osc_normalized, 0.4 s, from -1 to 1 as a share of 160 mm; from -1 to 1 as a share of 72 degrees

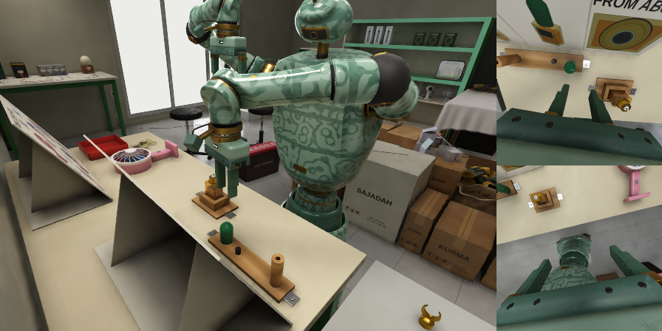R 384 -148 318, 0 0 -100, 0 -100 0, 110. L 592 93 134, 0 1 -100, -14 -99 -1, 38. Base. Camera 912 485 444, -63 -64 -45, -72 69 2

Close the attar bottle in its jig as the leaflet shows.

[0.000, 0.000, 0.000, 0.000, 0.000, 0.000, -1.00, 0.157, 0.376, -0.173, -0.005, 0.001, 0.102, 0.31, 0.000, 0.000, 0.000]
